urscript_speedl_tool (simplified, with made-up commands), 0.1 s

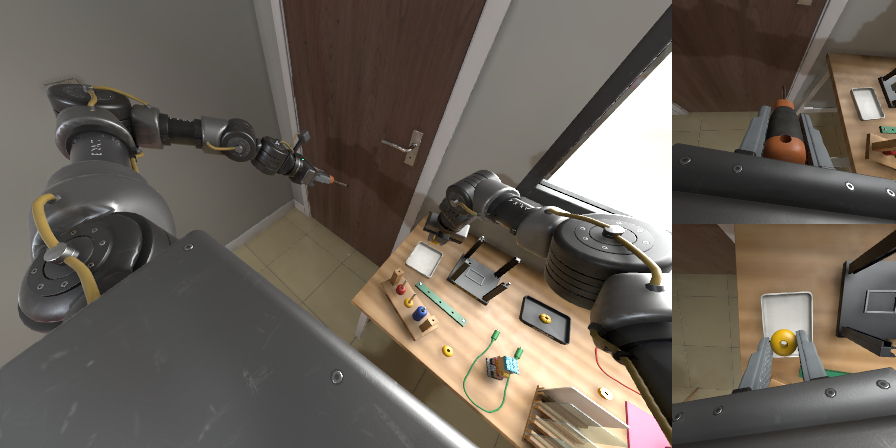R 335 619 421, 12 97 22, 88 0 -47, 29. L -41 479 575, 61 67 42, 56 0 -83, 32. Base. Camera 764, 0 79 62, 100 0 0

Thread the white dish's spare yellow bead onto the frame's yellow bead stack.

right: speedl(in_tool([0.018, 0.011, -0.076, 0.00, 0.00, 0.00]), a=5)
right: rq_move(199)
left: speedl(in_tool([0.051, -0.002, -0.051, 0.00, 0.00, 0.00]), a=5)
left: rq_move(255)
set_base([0.000, 0.000, 0.00])
